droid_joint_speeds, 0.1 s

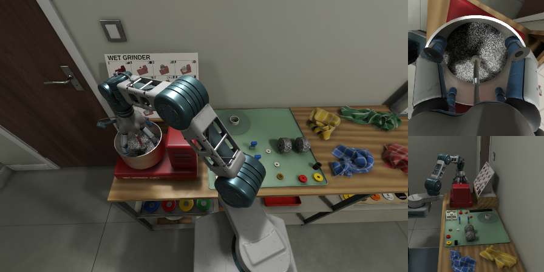R joints -21 -35 35 77 0 67 78, 469 445 176, 0 0 -100, 93 -37 0, 158, tips 0 -89 159, 88 0 159, 0 88 159, -89 0 159. Torso joints 588. Base. Camera 16 163 773, 62 0 -79, -1 -100 0

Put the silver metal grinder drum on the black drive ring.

[0.00, 0.00, -0.02, 0.00, 0.00, 0.02, 0.00, 0.00, 0.000, 0.225, 0.115, -0.240, 0.000, 0.130, 0.000, -0.240, 0.130, 0.240, 0.000, 0.134, 0.000, 0.000, 0.000, 0.00]
